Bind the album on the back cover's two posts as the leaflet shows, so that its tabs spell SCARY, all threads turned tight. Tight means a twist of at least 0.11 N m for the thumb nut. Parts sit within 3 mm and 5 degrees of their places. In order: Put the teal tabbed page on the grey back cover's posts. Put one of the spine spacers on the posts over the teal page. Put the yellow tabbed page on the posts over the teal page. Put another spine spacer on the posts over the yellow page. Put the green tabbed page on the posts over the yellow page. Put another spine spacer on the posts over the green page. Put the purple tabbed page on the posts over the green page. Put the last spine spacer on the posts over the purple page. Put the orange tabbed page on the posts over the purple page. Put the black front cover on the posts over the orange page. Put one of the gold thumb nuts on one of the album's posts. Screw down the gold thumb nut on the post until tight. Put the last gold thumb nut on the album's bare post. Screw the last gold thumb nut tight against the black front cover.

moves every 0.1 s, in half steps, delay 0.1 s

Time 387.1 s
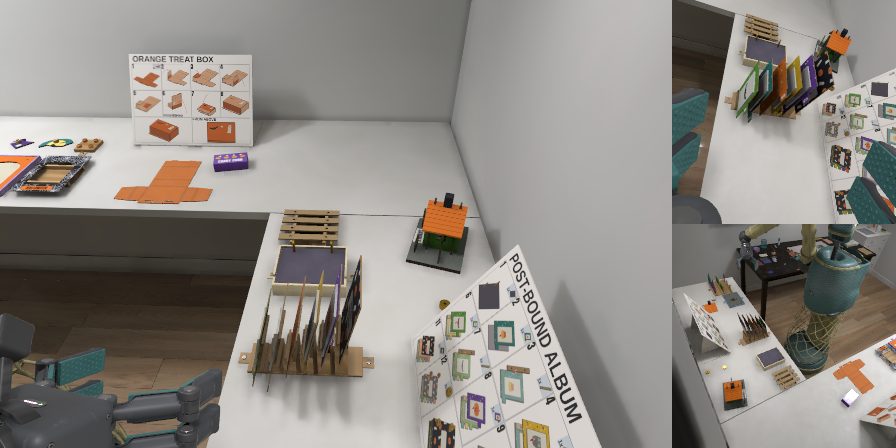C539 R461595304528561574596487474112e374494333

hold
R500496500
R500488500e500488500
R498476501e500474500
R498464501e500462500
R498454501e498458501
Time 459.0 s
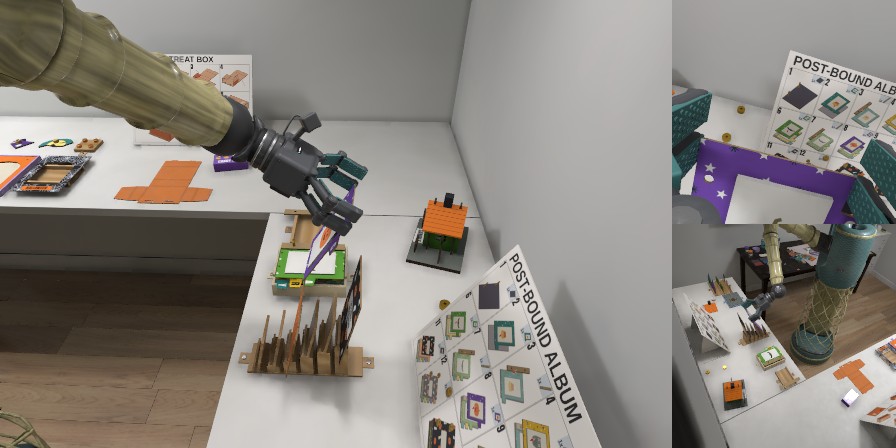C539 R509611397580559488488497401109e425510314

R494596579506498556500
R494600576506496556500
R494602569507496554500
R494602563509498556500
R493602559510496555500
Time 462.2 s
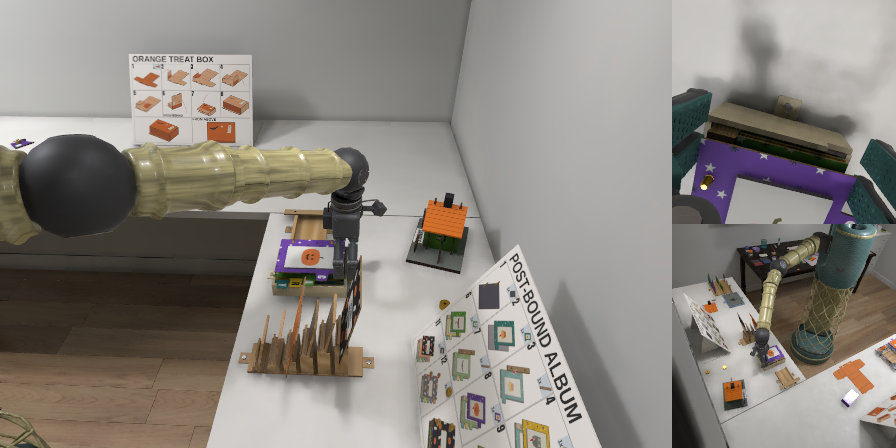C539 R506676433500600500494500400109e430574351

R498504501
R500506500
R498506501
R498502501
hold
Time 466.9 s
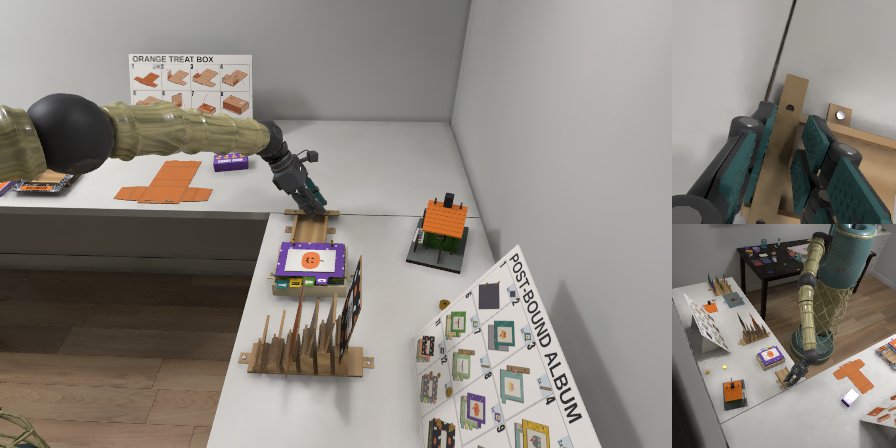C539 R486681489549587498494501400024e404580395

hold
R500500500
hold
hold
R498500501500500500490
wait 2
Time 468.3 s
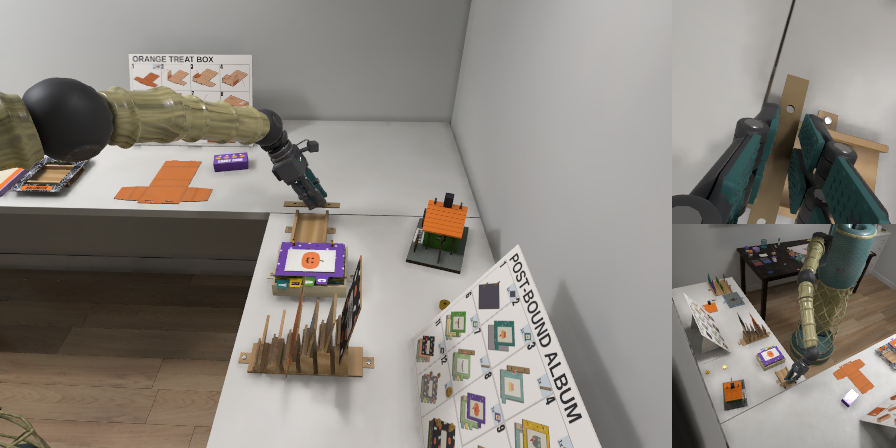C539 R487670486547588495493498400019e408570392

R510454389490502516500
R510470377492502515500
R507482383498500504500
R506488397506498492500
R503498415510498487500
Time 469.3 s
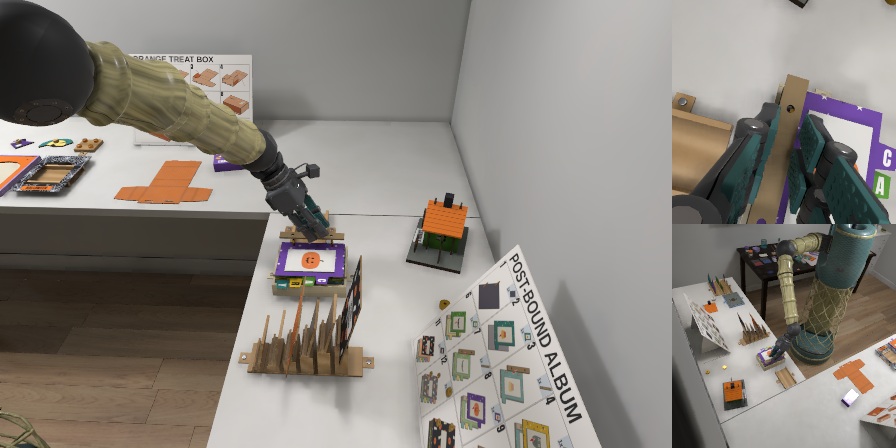C539 R489665445550587498495501400019e426542357

hold
hold
R500502500
R500506500
R500508500
R501508502
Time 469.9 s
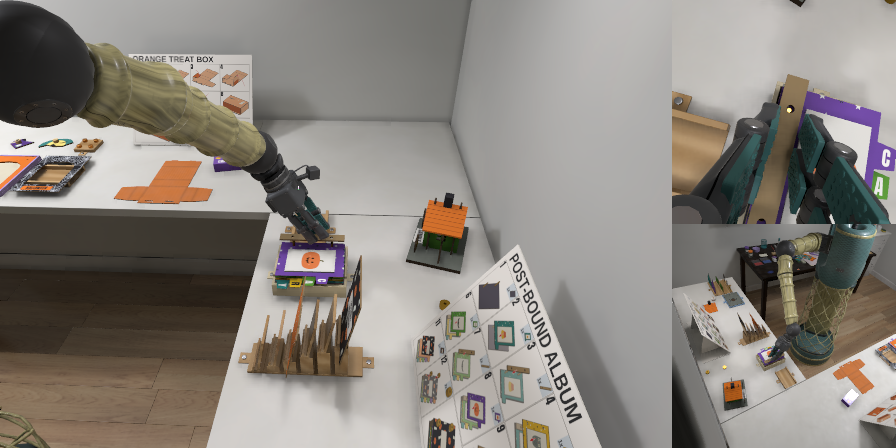C539 R489666445550587498494501400019e426543358

R500508500
R498508501
R498508501
R500506500
R500506500
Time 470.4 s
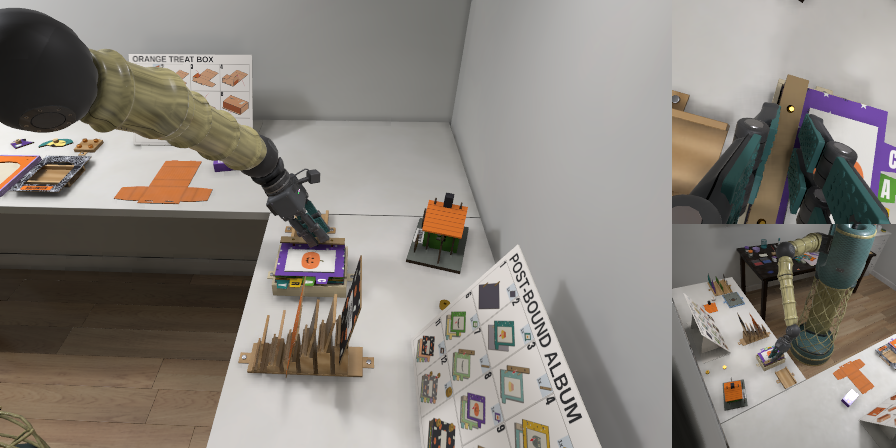C539 R489668445550587498494501400019e426545358

R497506500
hold
R500498500
R500498500
hold
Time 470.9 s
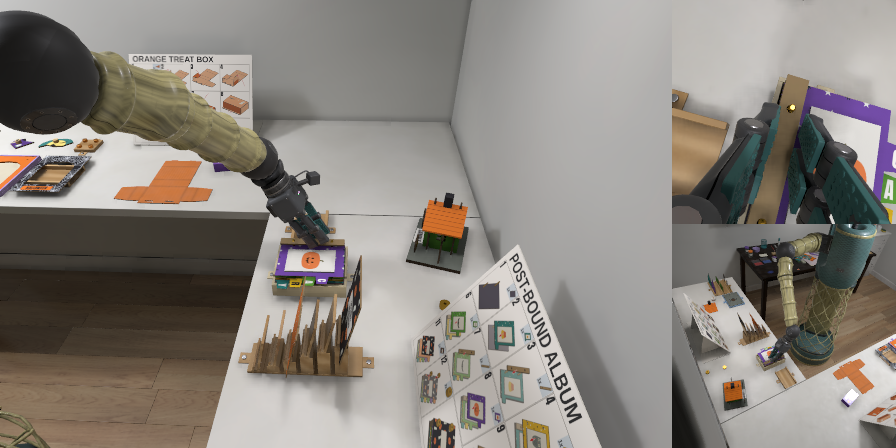C539 R489669445550587498494501400019e426545358

hold
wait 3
R499500498
R499502498
R499502498
hold
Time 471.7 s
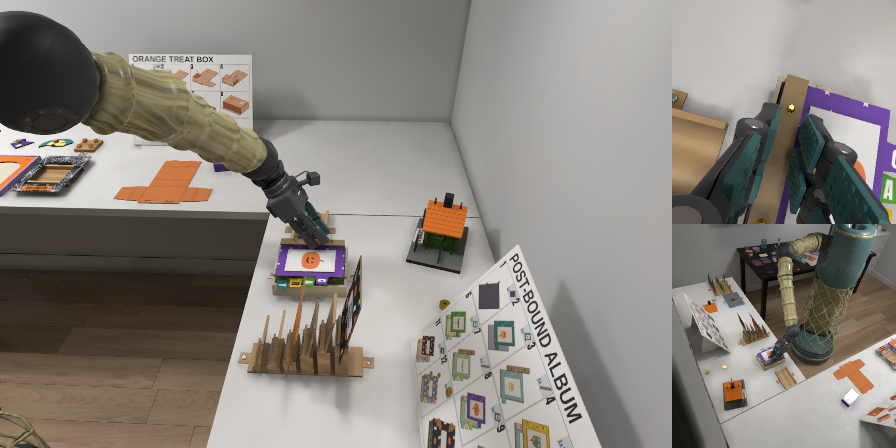C539 R489669445550587498494501400019e426545358

hold
hold
R500498500500502500510
R500500500500502500507
R498500501500500500500
hold
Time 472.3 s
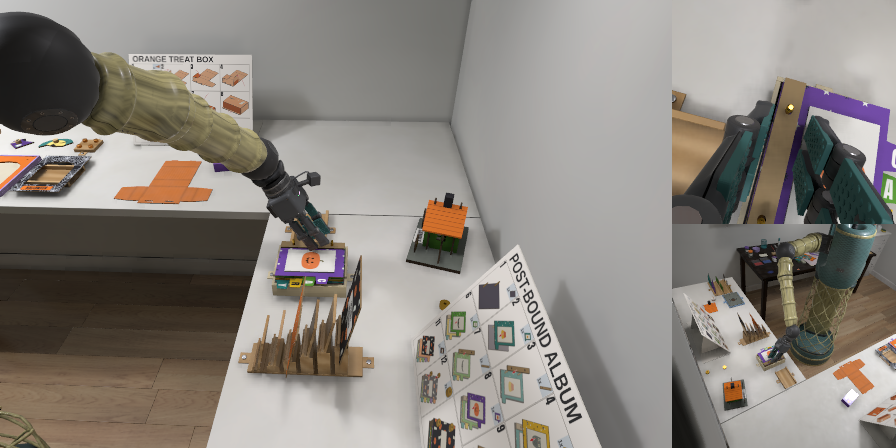C539 R489669445550587498494501400026e426545359

hold
hold
R497464497500500500540
R495430488500498497540
R491418455508488491540
R483436422513478484540
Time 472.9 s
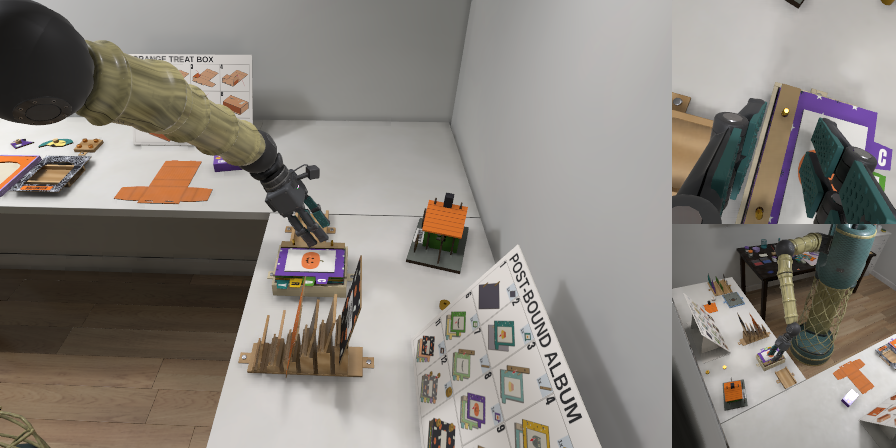C539 R489660443551586499496502400064e426535351

R482454402514476477540e503414405
R477472403513478473527e504440407
R469480406508484467500e511474403
R463482405504492462500
R459482398503498455500
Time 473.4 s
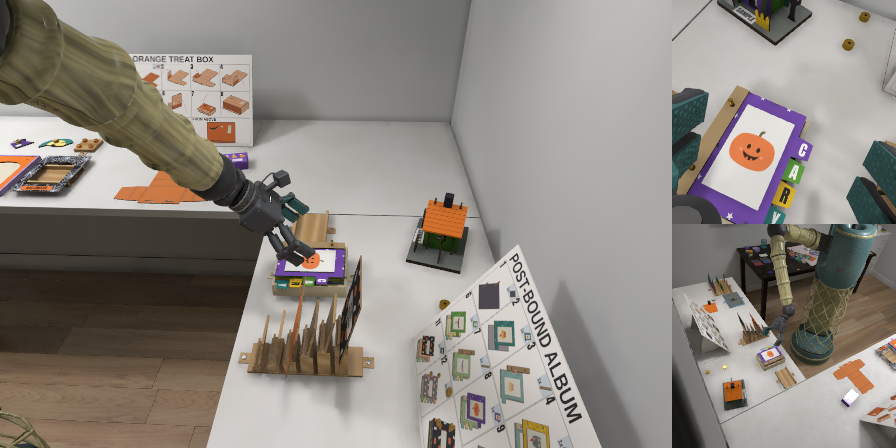C539 R482650418570569519516510402112e428522325

R457486392501506449500
R455494386498516449500e511530485
R458506383496526453500e512542511
R471518387495530457500e515556521
R495534399494530466500e517568525
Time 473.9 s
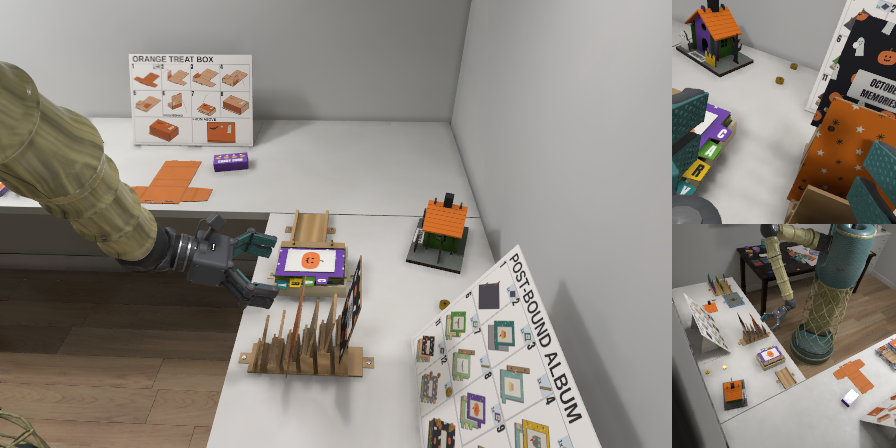C539 R470649388593534509508505400112e432530319

R520544422495524476500
R542542456
R548532482
R539518496499502498500
R523508499
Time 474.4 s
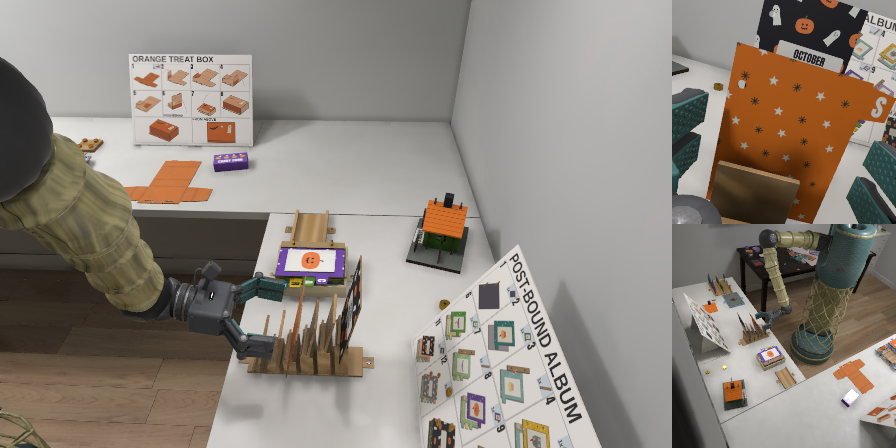C539 R478658374598521496495502400112e434541320

R510502499
R503500500
hold
hold
R500498500
R504500499
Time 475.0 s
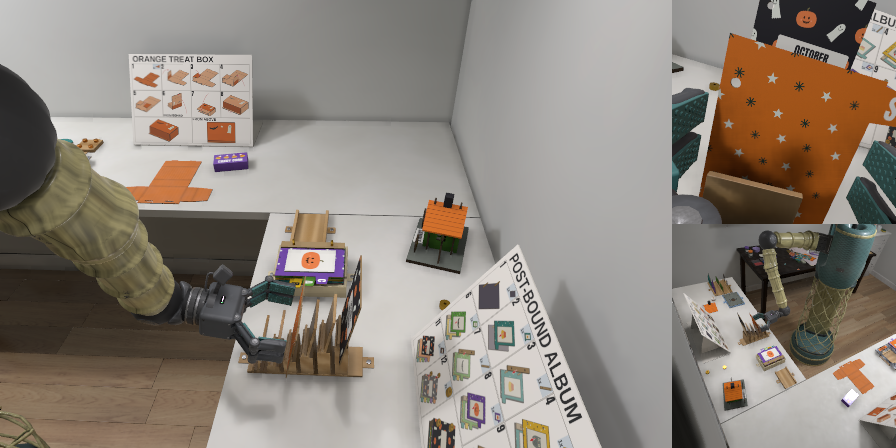C539 R480659374598521495495501400112e434542320

R507500499
R508502501
R508502501
R508502501
R508500501
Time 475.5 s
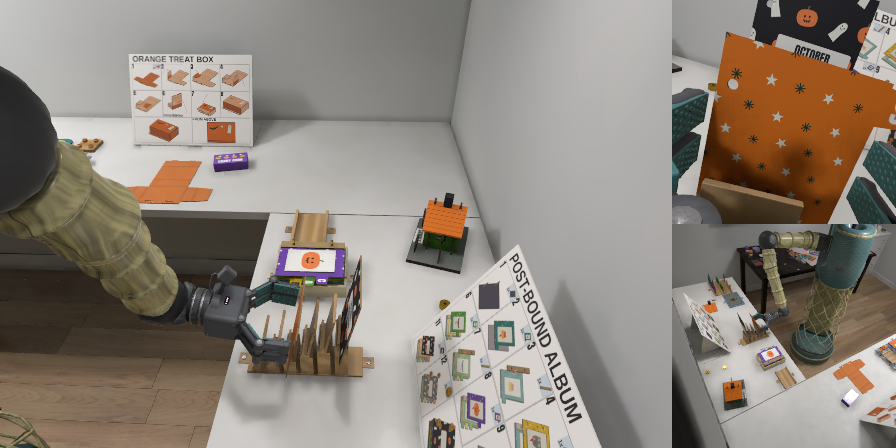C539 R483659374598521495495501400112e434542320

R508500501
R507500499
hold
R500500500
R498500501500500500491
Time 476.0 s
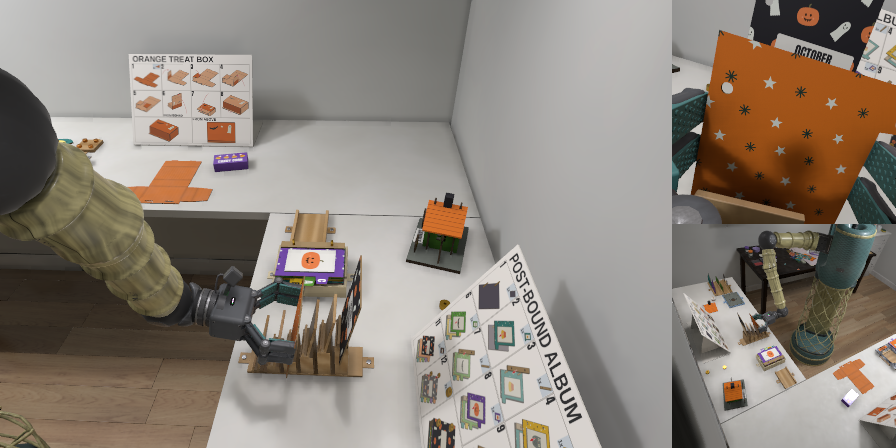C539 R484660374598521495495501400112e434542320

hold
hold
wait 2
R500498500
R500498500500500500490
hold
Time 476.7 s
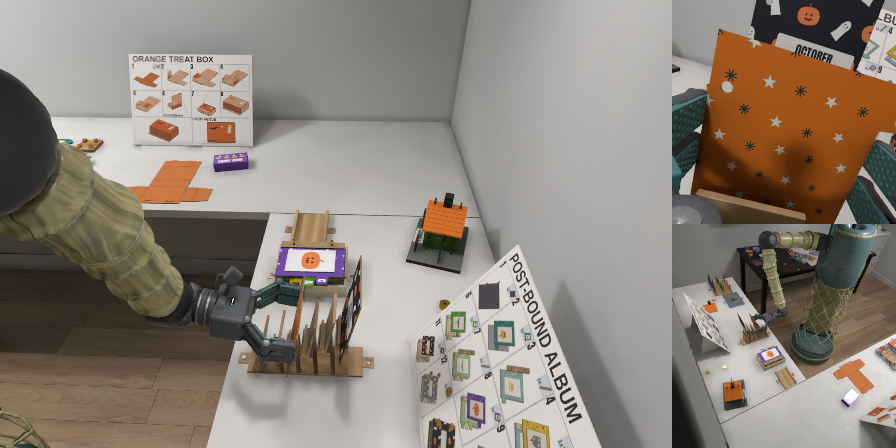C539 R484660374598521495495501400109e434542320

hold
hold
hold
R506466500e495472494
R511430504e488442484
R514400517
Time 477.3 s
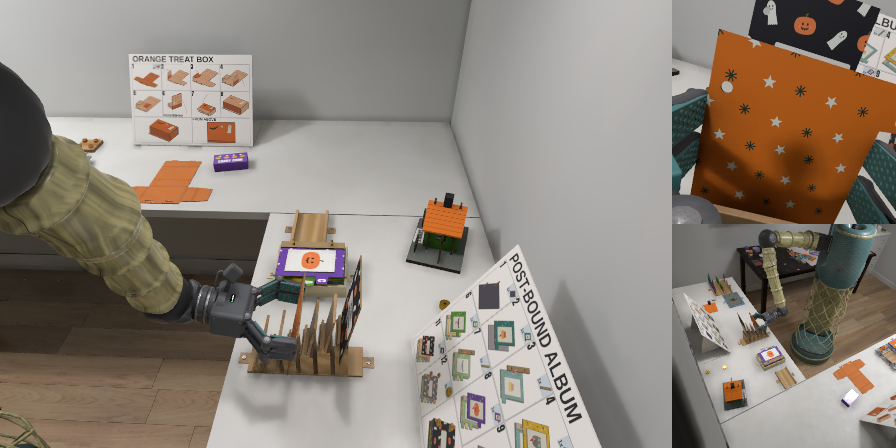C539 R486653374598521495495501400109e433536318

R513396531501502504500
R514422554501504520500
R510460573501504538500
R506494577501504550500
R500514574501504557500
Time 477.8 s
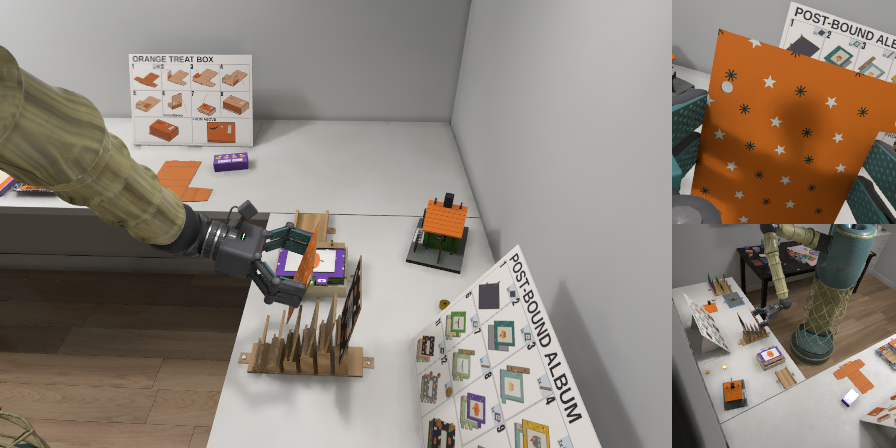C539 R489637389590543492491500400109e429521315

R500524574503502558500
R500528574506500559500
R502530575506498559500
R504532575507498557500
R503536574507498557500
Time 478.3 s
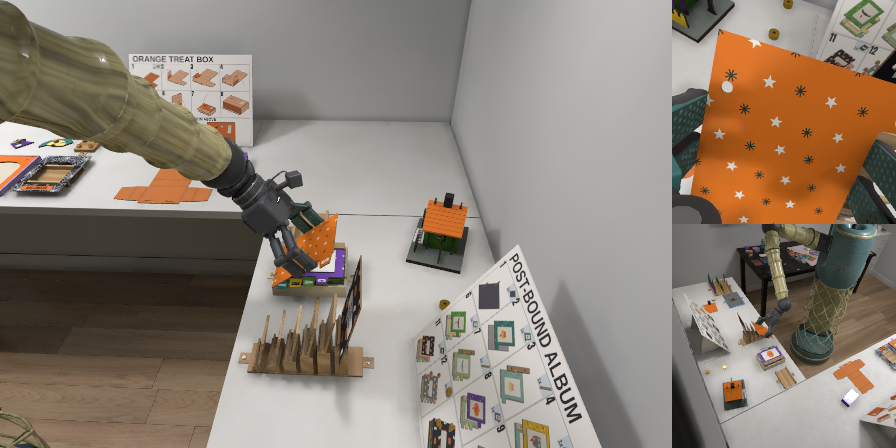C539 R489645409555583494491499400109e430524321

R499540572506496559500
R498546571506496559500
R498554571503498556500
R498564565502498546500
R497570558503498534500
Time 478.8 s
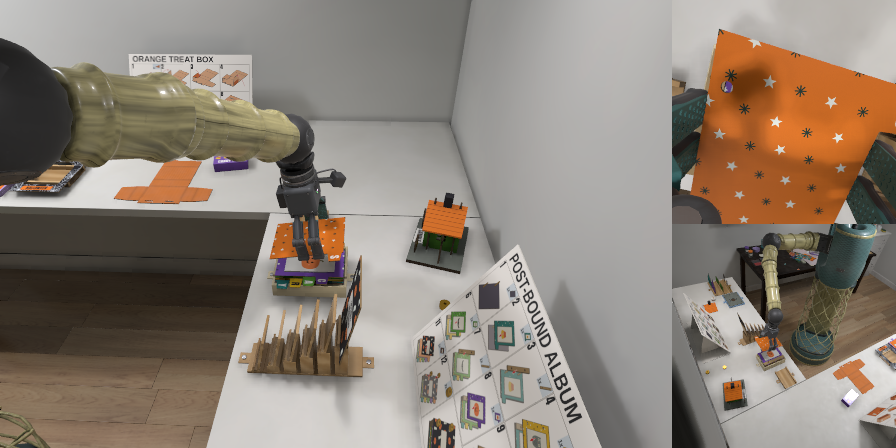C539 R489658428507600499494499400109e433547334

R497568537503500519500
R497560518
R497544505
R498528501
R500514500
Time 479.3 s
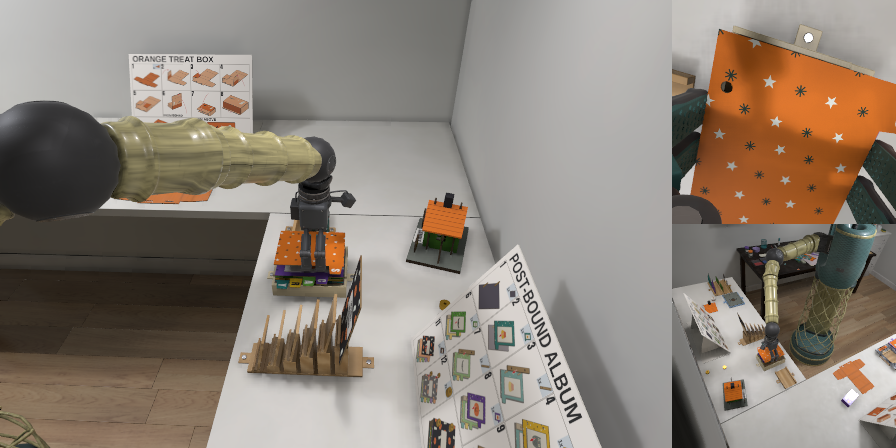C539 R489671434499600501494500400109e433561342

hold
hold
R497498500
hold
R498500501497500500500
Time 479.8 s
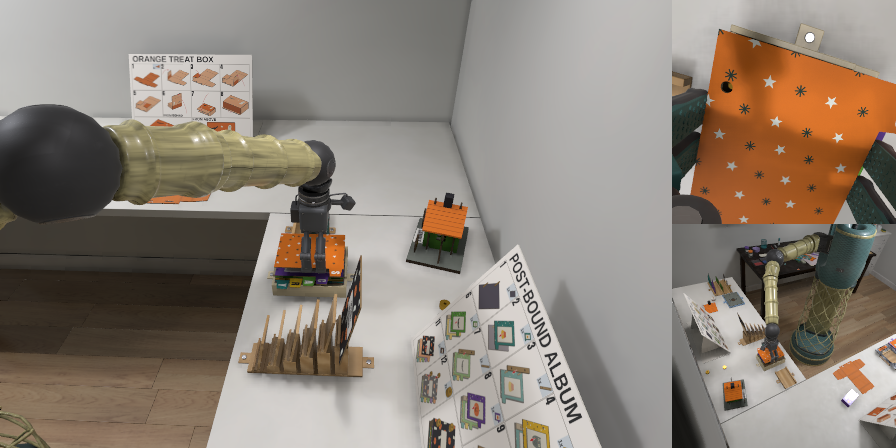C539 R489672434499600500494500400109e433561342

hold
R497504500497500500500
R499506498
R500508500
R498506501
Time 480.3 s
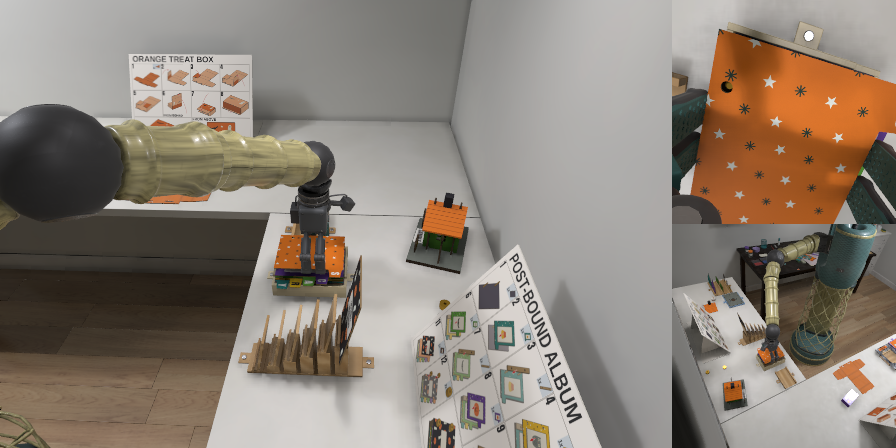C539 R489673434499600499494499400109e432562344

R498508501
R498498501
hold
hold
hold
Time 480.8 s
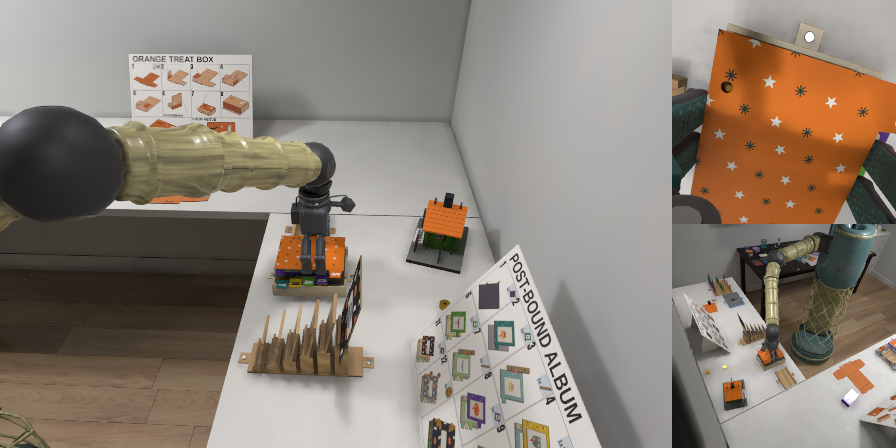C539 R489674434499600499494499400109e432562344

hold
R499500498
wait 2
R498502501498500501500
R498506501
R498508501
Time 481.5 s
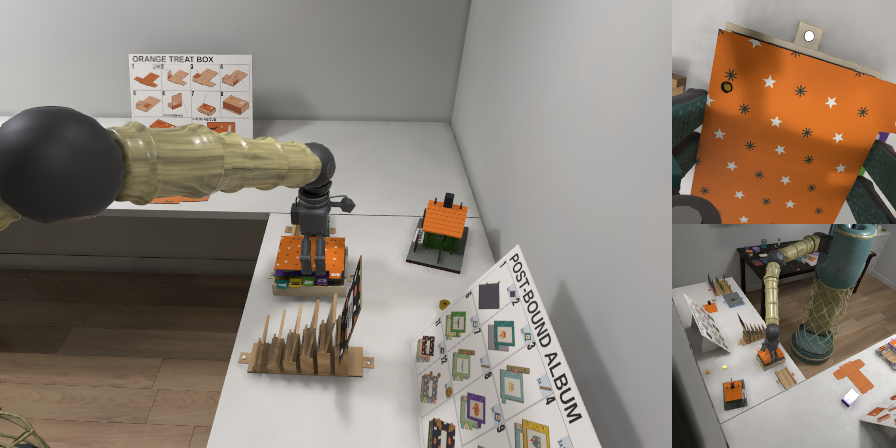C539 R489674434499600498494498400109e432563344

R497506500
R497506500
R500504500
R500502500
R498498501
